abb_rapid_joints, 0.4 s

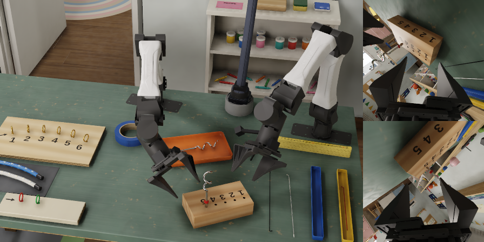R joints 18 34 88 7 56 16, 544 -33 85, 44 73 -52, -47 68 56, 75. L joints 25 2 124 10 97 57, 436 110 86, 69 -18 -70, -35 76 -55, 75. Camera 1741 314 1218, -77 -23 -59, -30 95 1
T_ROB_R: MoveAbsJ [17.9,33.8,87.6,7.3,55.9,16.5], vmax, fine, tool0;
T_ROB_R: g_MoveTo 75.0;
T_ROB_L: MoveAbsJ [24.7,1.5,123.5,9.6,97.1,57.1], vmax, fine, tool0;
T_ROB_L: g_MoveTo 75.0;

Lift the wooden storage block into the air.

T_ROB_R: MoveAbsJ [18.0,34.3,87.6,6.2,55.6,16.6], vmax, fine, tool0;
T_ROB_L: MoveAbsJ [25.2,1.5,124.2,8.2,97.8,57.9], vmax, fine, tool0;
